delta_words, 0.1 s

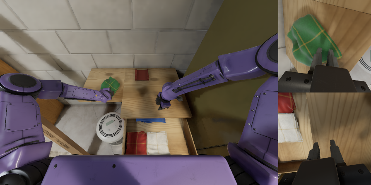R 144 585 300, -6 99 9, -14 -9 98, 30. L -250 657 470, -8 74 67, 9 67 -74, 17. Base. Head 0 54. Camera 1530, 0 81 58, 100 0 0

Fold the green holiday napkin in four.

R right 0 L right 1 down 1 near 14 tipnear 1 cw 1 open 1 B500500500 E500499
